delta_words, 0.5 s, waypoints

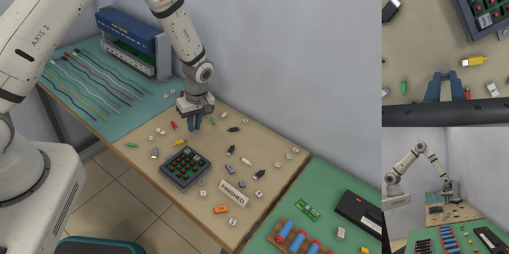R 35 618 642, 0 100 0, -90 0 -43, 15. Base. Camera 1479, 3 69 72, 100 -4 0

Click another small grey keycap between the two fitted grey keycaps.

R left 5 up 30 near 90 tipaway 1 ccw 19 close 5 B500500500
